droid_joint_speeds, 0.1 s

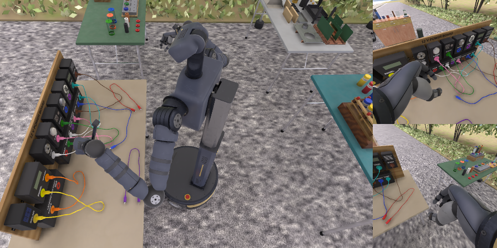R joints -19 51 46 128 74 -80 41, 409 -396 1117, 18 50 -85, 94 -34 0, 13, tips 15 27 124, 16 67 126, 6 43 74, -10 40 66, -22 39 60. L joints -24 52 48 130 75 -77 42, 401 395 1115, 18 -49 -85, -94 -35 0, 14, tips 15 -26 125, 15 -67 125, 7 -43 74, -10 -40 66, -21 -39 60. Torso joints 782. Base. Camera -182 716 2057, 18 -54 -82, -91 -40 6

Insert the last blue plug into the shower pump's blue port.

[0.00, 0.00, 0.00, 0.00, 0.00, 0.00, 0.00, 0.87, 0.000, 0.000, 0.000, 0.000, 0.000, 0.000, 0.000, 0.000, 0.000, 0.000, 0.000, 0.000, 0.000, 0.000, 0.000, 0.00, 0.00, 0.00, 0.00, 0.00, 0.00, 0.00, 0.86, 0.000, 0.000, 0.000, 0.000, 0.000, 0.000, 0.000, 0.000, 0.000, 0.000, 0.000, 0.000, 0.000, 0.000, 0.000, 0.000, 0.001, 0.000, 0.62]
